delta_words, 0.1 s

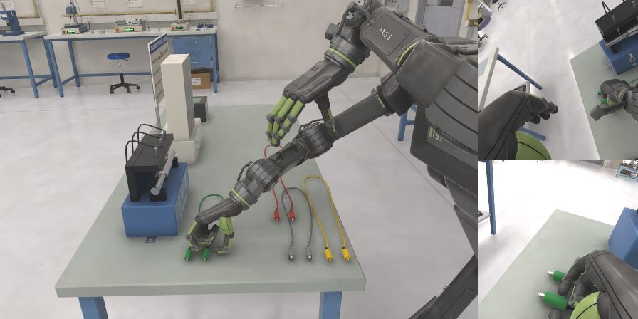R -90 561 711, -15 89 -44, -99 -15 3, 9, tips 17 29 106, 18 64 108, 6 43 74, -10 40 66, -21 39 60. L 112 258 678, 0 100 0, 98 0 20, 96, tips 15 12 123, 21 -106 124, 4 -106 125, -13 -107 122, -28 -104 102. Base. Camera 1446, -1 41 91, 100 3 0

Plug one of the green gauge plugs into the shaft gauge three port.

R down 1 near 1 tipright 3 close 4t500502500i501495500m500501500r500500500l500500500 L right 0 B500500500
